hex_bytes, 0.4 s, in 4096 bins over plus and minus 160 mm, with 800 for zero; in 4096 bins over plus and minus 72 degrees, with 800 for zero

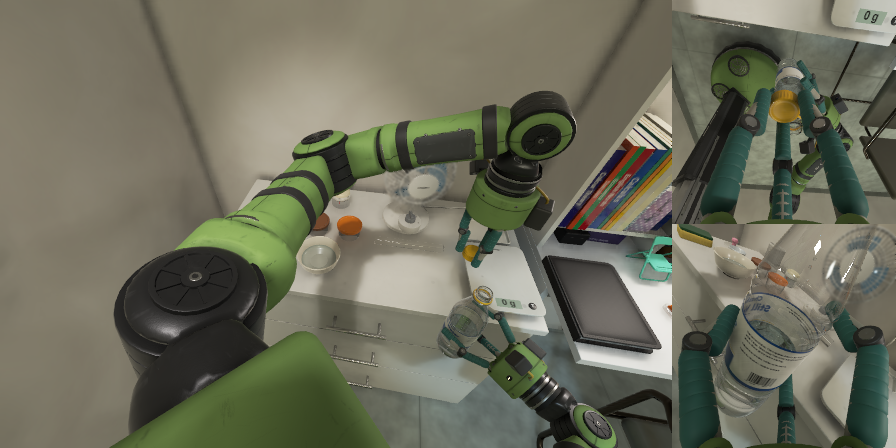R 254 549 280, -56 0 83, 41 -86 29, 83. L 239 390 324, 0 100 0, 90 0 43, 30. Camera 663, 0 71 71, 100 0 0

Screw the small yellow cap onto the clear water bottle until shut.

80080080080080080042B5CE7428107F98016B5CC1
